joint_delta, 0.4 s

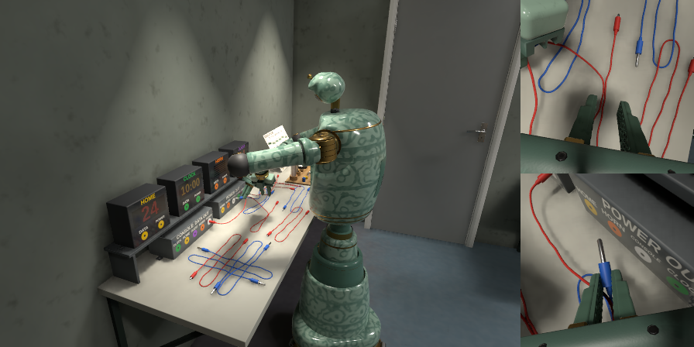R joints 70 27 -91 91 71 -48 25, 519 -7 78, 31 51 -80, 85 -53 -1, 12. L joints 87 34 -104 119 93 -64 14, 371 37 137, 0 -38 -93, -100 1 0, 26. Torso joints 352. Base. Camera -156 1330 753, 37 -86 -34, -92 -39 -2

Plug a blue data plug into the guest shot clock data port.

R335590634599187684580488 B500500500
